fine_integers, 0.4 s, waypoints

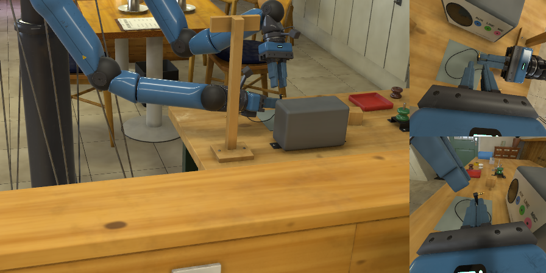R 660 187 921, 53 82 -21, 85 -49 21, 5. L 642 220 971, 37 -38 -85, -54 -83 14, 20. Camera 1418 -1451 1648, -48 77 -43, 84 54 4
66012,18674,92098,-17494,-12181,-15881,533,64195,22010,97102,26757,-7284,6918,1982

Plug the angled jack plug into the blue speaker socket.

66154,18933,92167,-17794,-11150,-15896,22,64550,21661,96243,26761,-7288,6918,1982
